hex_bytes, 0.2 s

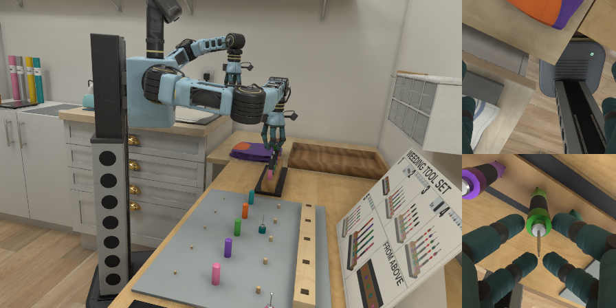R 175 322 1182, 0 100 0, 31 0 -95, 21, tips 18 -19 131, 19 18 131, -19 11 128, -19 -9 128. L 15 168 1510, 0 100 0, 21 0 -98, 112, tips 19 66 131, 19 -66 131, -19 -66 131, -19 66 131. Base. Camera 466, 2 29 96, 100 -6 0

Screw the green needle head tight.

8148607FE80B80028ECA980080080080080080080083A8138007AA814800800800800800800000800800800800800800800800800800800800800800800
